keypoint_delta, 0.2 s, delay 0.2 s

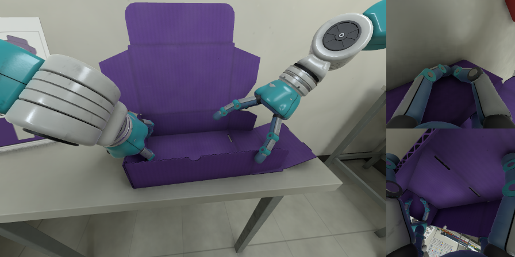R 111 215 261, -58 81 -8, 9 -3 -100, 126, tips 0 -85 115, 85 0 115, 0 82 117, -76 0 120. L -131 244 257, -5 81 59, -75 -42 51, 27, tips 0 9 124, 8 0 124, 0 -31 123, -25 0 123. Base. Head -6 38. Camera 272, 0 61 79, 100 0 0

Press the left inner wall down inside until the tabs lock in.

R500511499494496497496494498t500504502i492500505m500495503r500500500 L501501502520512485480489513t500478483i468501471m500530488r532501482
